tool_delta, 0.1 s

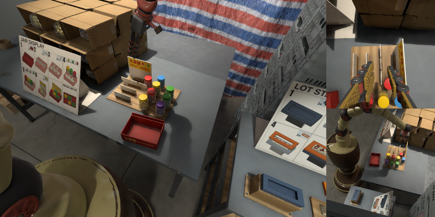R -126 379 703, -32 94 13, 40 1 92, 30. Base. Camera 632, 3 76 65, 100 -4 0

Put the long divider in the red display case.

R494500518
